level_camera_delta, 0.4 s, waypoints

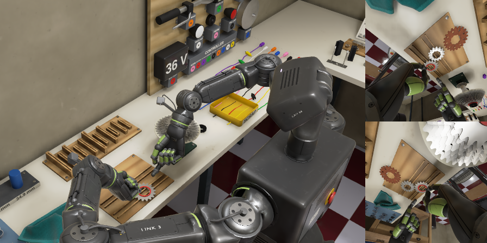R -42 943 951, -60 20 -77, 23 97 7, 0, tips 33 78 95, 28 110 121, 5 41 64, -10 37 59, -22 37 54. L -82 944 898, 65 20 73, 4 -97 23, 0, tips 32 -78 94, 29 -110 121, 5 -40 64, -10 -37 59, -22 -38 55. Base. Camera 1067, 3 63 77, 100 -5 0

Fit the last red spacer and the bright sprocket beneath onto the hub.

R501528501500500500500t500500500i500500500m500499500r500500501l500500500 L500529500499500500500t500500500i500500501m500500501r500500500l500501500 B500500500
